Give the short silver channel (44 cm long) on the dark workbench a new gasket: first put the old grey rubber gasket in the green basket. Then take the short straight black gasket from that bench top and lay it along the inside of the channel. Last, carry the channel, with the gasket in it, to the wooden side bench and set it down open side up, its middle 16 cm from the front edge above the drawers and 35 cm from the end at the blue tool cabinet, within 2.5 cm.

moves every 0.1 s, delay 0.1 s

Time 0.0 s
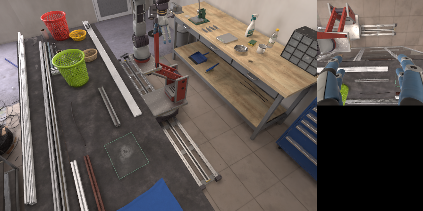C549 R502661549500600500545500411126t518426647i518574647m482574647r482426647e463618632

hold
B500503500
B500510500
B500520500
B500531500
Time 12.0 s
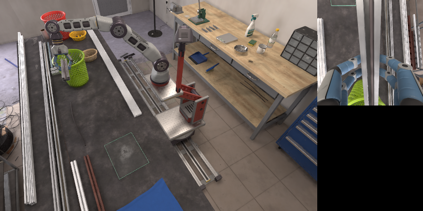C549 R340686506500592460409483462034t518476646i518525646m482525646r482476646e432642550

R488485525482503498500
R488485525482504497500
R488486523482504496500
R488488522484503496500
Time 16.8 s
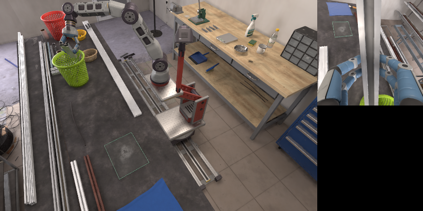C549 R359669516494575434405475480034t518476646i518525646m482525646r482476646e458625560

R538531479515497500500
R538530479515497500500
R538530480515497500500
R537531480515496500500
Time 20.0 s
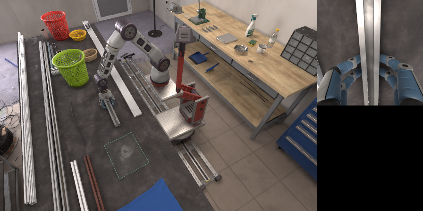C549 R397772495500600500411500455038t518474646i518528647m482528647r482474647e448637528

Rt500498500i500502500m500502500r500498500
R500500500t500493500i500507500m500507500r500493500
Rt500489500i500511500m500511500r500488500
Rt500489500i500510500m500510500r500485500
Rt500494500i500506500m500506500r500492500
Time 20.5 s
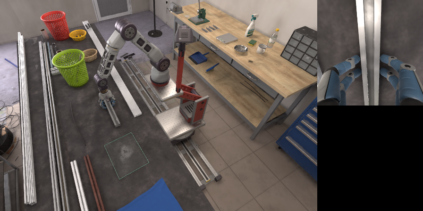C549 R397772495500600500411500455054t518465646i518535647m482535647r482466646e448637528

Rr500497500
hold
Rr500501500
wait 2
R500488500t500503500i500497500m500497500r500503500
R499475499t500507500i500493500m500493500r500507500
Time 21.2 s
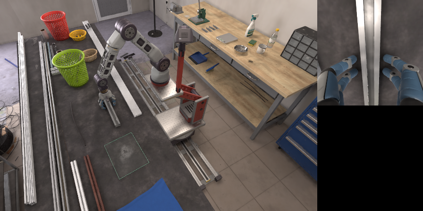C549 R397772495500600500411500455061t518461646i518539647m482539647r482461646e449636528

R493465494t500510500i500490500m500490500r500510500
R485463487t500511500i500488500m500488500r500511500
R474472478t500502500i500497500m500497500r500503500
R464485470t500510497i500485496m500485496r500515496
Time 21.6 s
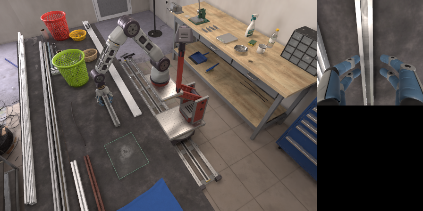C549 R392757491500600500411499455040t518473646i518528647m482528647r482471647e452634530

R459494466t500501500i500498500m500498500r500502500
R460495466500499500500
R459497465t500506499i500490498m500490498r500510498
R459497465t500499501i500500501m500500501r500500501
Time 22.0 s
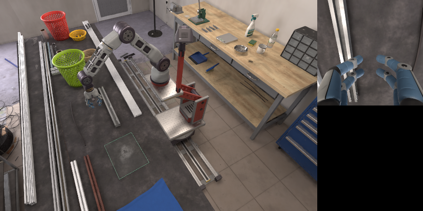C549 R375754477500600500411500454033t518475646i518524646m482524646r482475646e440645521

R459497465t500502500i500497500m500497500r500503500
R460496466t500497502i500506502m500506502r500495502
R461497466t500499501
R463497468
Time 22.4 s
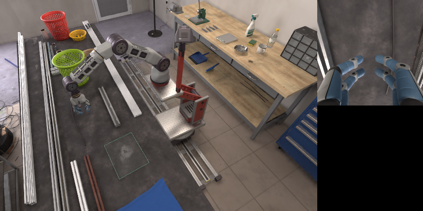C549 R357752462501600500411501454029t518477647i518522646m482522646r482478646e429662512

R470498474500499501500
R478498482
R489498491
R496500497
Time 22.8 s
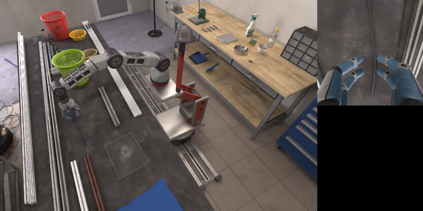C549 R345751453500600501412500453032t518476647i518524647m482524647r482476647e422678506

hold
hold
R497511502500499500500t500503500i500497500m500498500r500502500
R494523504500497500500t500503499i500496499m500496499r500503499
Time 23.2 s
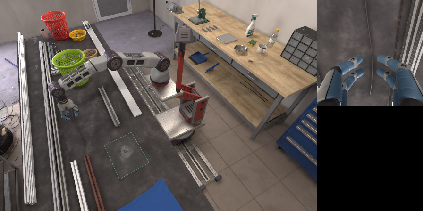C549 R345751452500600500412500453032t518476647i518524647m482524647r482476647e421679506

R492534505500496500500t500508498i500488497m500488497r500511497
R493536505500496500500t500502500i500498500m500498500r500502500
R494534503t500504499i500494499m500494499r500506499
R497527502t500498501i500504501m500504501r500497501
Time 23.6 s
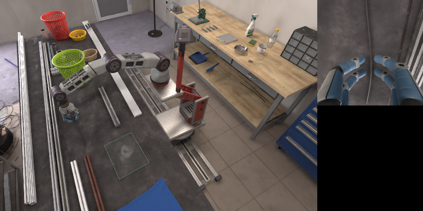C549 R342766455500600501414501448019t518481646i518517646m482517646r482482646e418685506

R499518501
R500512500
R500506500r500498501
R500504500
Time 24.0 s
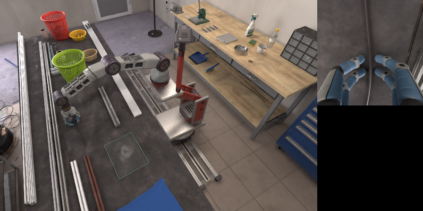C549 R341772455500600500414500448023t518481646i518519646m482520646r482481646e417687505

hold
Ri500501501
Rt500501501i500500501m500499501r500501501
Rt500504500i500496500m500496500r500504500
Rt500505500
Rt500506500i500495500m500495500r500505500
Rt500505500i500496500m500495500r500505500
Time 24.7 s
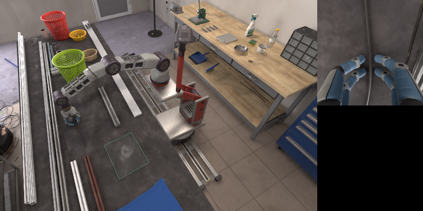C549 R341772455500600500414500448018t518482647i518516646m482517646r482483646e417687505

Rt500506500i500496500r500505500
Rt500506499i500495500m500495500r500505500
Rt500506499i500495500m500495500r500505500
Rt500506500i500495500m500495500r500505500
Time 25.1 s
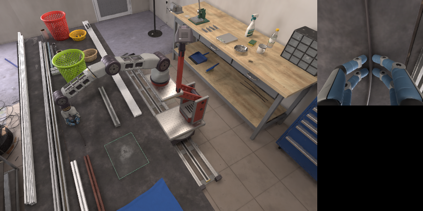C549 R341772455500600500415501448008t518487647i518511647m482512646r482489647e417687505

R500504500500500500500t500505500i500495500m500495500r500505500
Rt500505500i500495500m500494500
Rt500506499i500494499m500493499r500507499
Rt500502499i500493499m500493499
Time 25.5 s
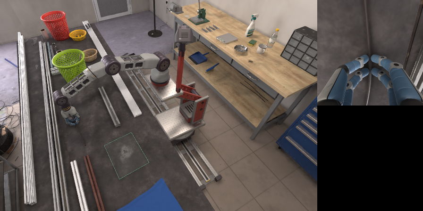C549 R341772455500600500415500448003t518490648i518509648m482509648r482490648e417687505

Ri500497499m500497499r500508499
Rt500507497i500492496m500492496r500508496
Rt500509496i500490495m500489495r500511495
Rt500509497
Rr500510496
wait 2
R501498501
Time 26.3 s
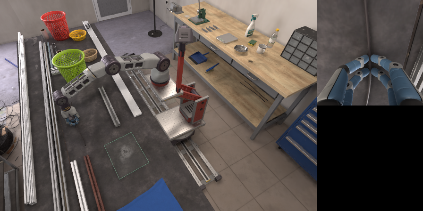C549 R341772455500600500415500448003t518490648i518509647m482509648r482490648e417687505

R502490501
R502478502
R503469502
R504461503
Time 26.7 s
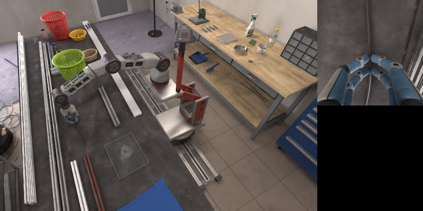C549 R342764455500600500414500448003t518491648i518509648m482509648r482490648e419682507

R505454503
R504451503
R504452503
R504459503
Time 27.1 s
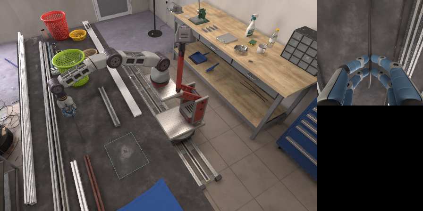C549 R344744457500600500414500448003t518491648i518509648m482509648r482490648e422673509

R503465502
R502475502
R502482501
R501491501
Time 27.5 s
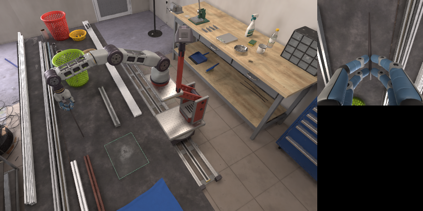C549 R345732458500600500414500448003t518491648i518509648m482509648r482490648e423671510

R500497500
R500500500
hold
hold
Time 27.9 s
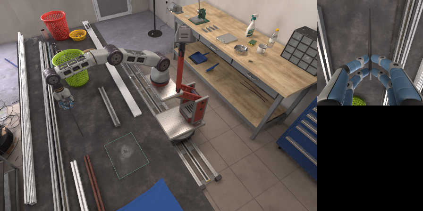C549 R345731458500600500414500448003t518491648i518509648m482509648r482490648e424671510

hold
hold
hold
hold
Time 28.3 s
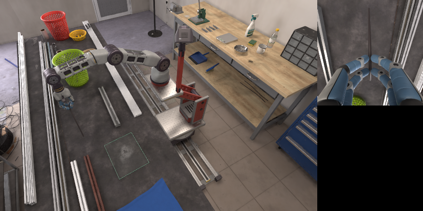C549 R345731458500600500414500448003t518491648i518509648m482509648r482490648e424671510

hold
hold
hold
hold
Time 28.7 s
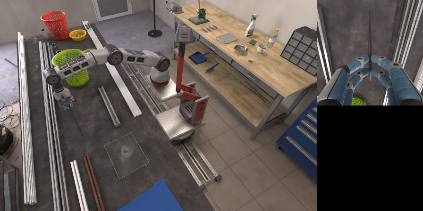C549 R345731458500600500414500448003t518491648i518509648m482509648r482490648e424671510

hold
R502500501
R504500503
R508499506
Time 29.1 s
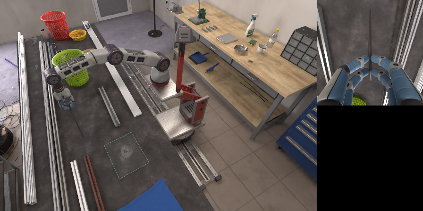C549 R346731458500600500414500448003t518491648i518509648m482509648r482490648e424669510

R512499510
R518498515500501500500
R524498519
R530498523500501500500
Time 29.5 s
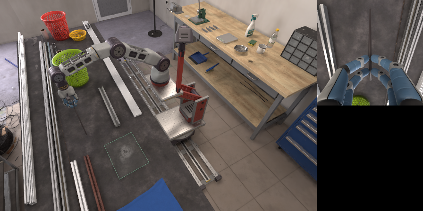C549 R354731464500600500414500449003t518491648i518509648m482509648r482490648e432656516

R533498525500501500500
R536498528500501500500
R538498529500501500500
R539498530500501500500
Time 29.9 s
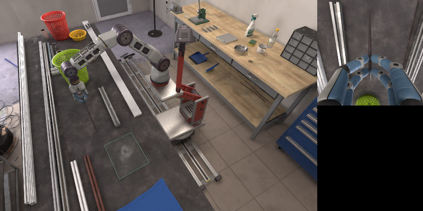C549 R369730475499600500413499450003t518491648i518509648m482509648r482490648e445640525

R538498530500502499500
R537498529
R535498527
R531498523501501500500
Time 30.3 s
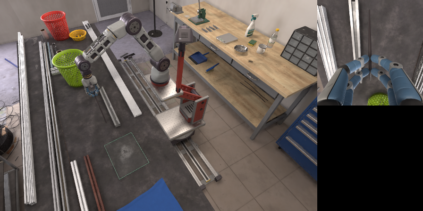C549 R386729488500600499412500452003t518491648i518509648m482509648r482490648e458629535

R526499520
R520499516
R514499512
R509499507
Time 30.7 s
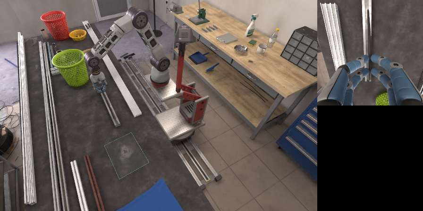C549 R395729495499600500412500453003t518491648i518509648m482509648r482490648e466625541

R506499504500501499500
hold
hold
hold
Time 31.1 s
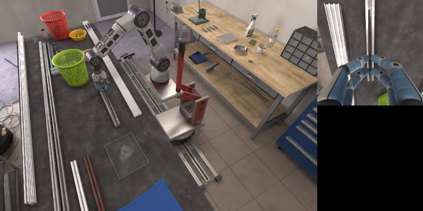C549 R397729496500600500412500453003t518491648i518509648m482509648r482490648e468624541

hold
R500506500
R501511500
R500516500
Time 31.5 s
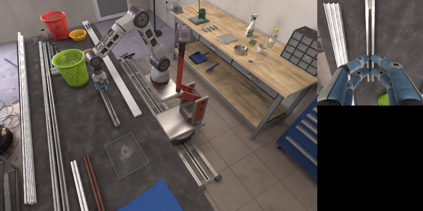C549 R397731496501600500412500453003t518491648i518509648m482509648r482490648e467625541

R500517500
R500521500
R500523500
R500527500
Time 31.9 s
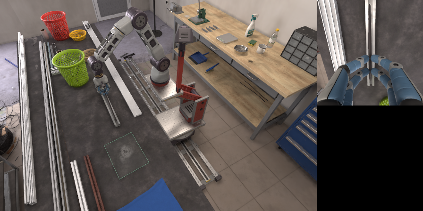C549 R397740495500600500412500453003t518491648i518509648m482509648r482490648e463626538

R500530500
R499533500
R499534500
R500533500
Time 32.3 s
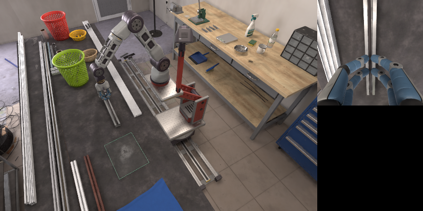C549 R397754496501600500412501453003t518491648i518509648m482509648r482490648e457630534

R500529499m500490496
R500522500
R500515500
R500511500
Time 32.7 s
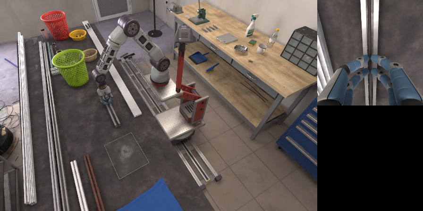C549 R397764495501600500412501453003t518491648i518509647m482509648r482490648e452634531

R500509500
R500505500
hold
hold
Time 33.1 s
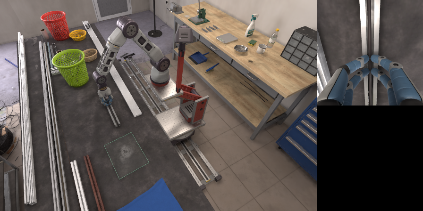C549 R397767495500600500412500453003t518491648i518509647m482509648r482490648e450635530

Ri500490496
Rt500499498i500499498m500499498r500501498
Rt500483500i500516500m500516500r500484500
Rt500475499i500527499m500527499r500474499
Rt500476500i500527500m500527500r500474500
Rt500486499
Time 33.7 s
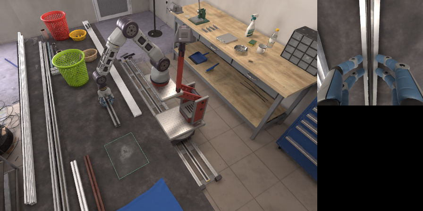C549 R397767495500600500412500453047t518468647i518531647m482531647r482469647e450635530

hold
hold
hold
hold
R500505499500501500500t500499500i500501500m500501500r500499500
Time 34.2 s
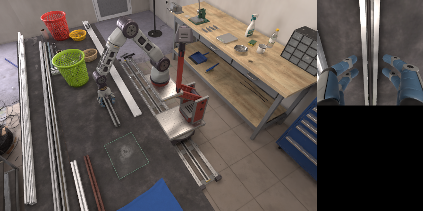C549 R397767495500600500412500453060t518462647i518538647m482538647r482462647e450635530

R501510498
R501512498500501500500
R502510498
R501506499
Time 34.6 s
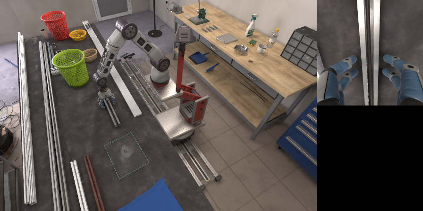C549 R397771494500600500411500455061t518461647i518539647m482539647r482461647e448637528

hold
R500500500
hold
Rt500502500i500498500m500498500r500502500
Rt500505500i500495500m500495500r500505500
hold
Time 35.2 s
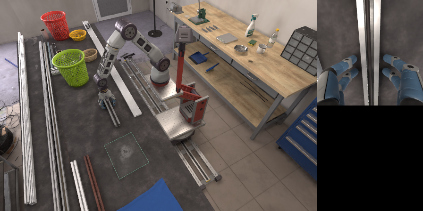C549 R397771494500600500411500455058t518463647i518537647m482537647r482463647e448637528

Rt500505500i500495500m500495500r500505500
Rt500505500i500495500m500495500r500505500
Rt500505500i500495500m500495500r500505500
Rt500505500i500495500m500495500r500506500
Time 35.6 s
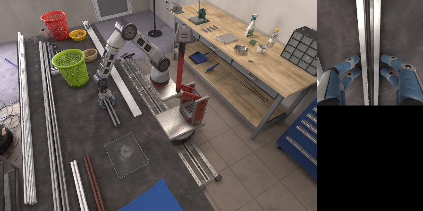C549 R397771494500600500411500455046t518470647i518531647m482531647r482469647e448637528

Rt500505500i500495500m500494500r500506500
Rt500505500i500495500m500494500r500506500
Rt500505500i500495500m500494500r500506500
Rt500504498i500494498m500493498r500507498
Rt500514495i500480493m500479493r500520493
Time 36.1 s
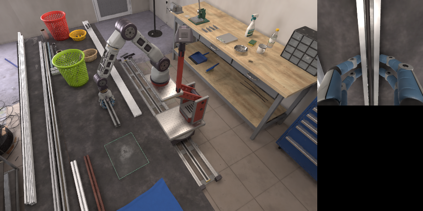C549 R397771494500600500411500455036t518474647i518527647m482526647r482474647e448637528

Rt500523491i500468487m500467486r500532486
Rt500526490i500465484m500464483r500536483
hold
Rt500524490
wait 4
R499499501
hold
R500499500
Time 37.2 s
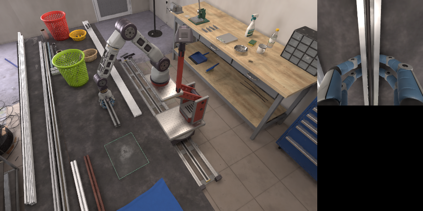C549 R397772495500600500411500455034t518476646i518525646m482525646r482476646e448637528

hold
hold
R500488500
R500474500
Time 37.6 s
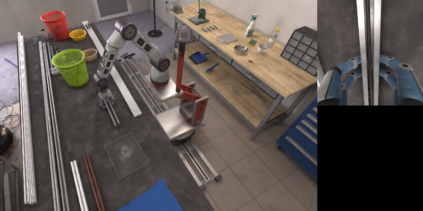C549 R397771495500600500411500455034t518476646i518525646m482525646r482476646e449636529

R500462500
R499457500
R500461500
R500472500
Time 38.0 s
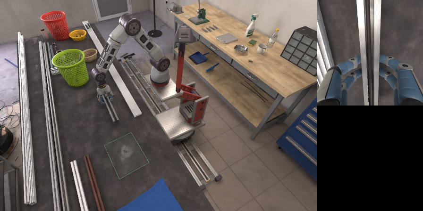C549 R397755495500600500411500455034t518476646i518525646m482525646r482476646e457630534

R500486499
R500495500
hold
hold
